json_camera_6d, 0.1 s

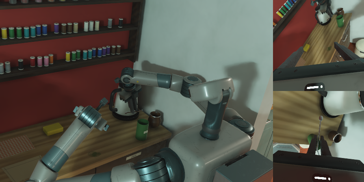R -15 110 1920, 13 74 66, 69 -54 48, 15. L -200 129 1499, -9 12 99, 86 51 2, 128. Camera 1141, 12 -88 -46
{"right": {"position": [-0.015, 0.110, 1.920], "rotation": [-0.710, -0.397, 0.582, 0.693, -0.541, 0.476], "gripper": 0.015}, "left": {"position": [-0.200, 0.129, 1.499], "rotation": [0.506, -0.850, 0.148, 0.858, 0.514, 0.019], "gripper": 0.128}}

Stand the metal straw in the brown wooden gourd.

{"right": {"position": [0.036, 0.066, 1.926], "rotation": [-0.884, -0.061, 0.464, 0.392, -0.636, 0.665], "gripper": 0.000}, "left": {"position": [-0.200, 0.129, 1.499], "rotation": [0.506, -0.849, 0.149, 0.857, 0.514, 0.020], "gripper": 0.128}}
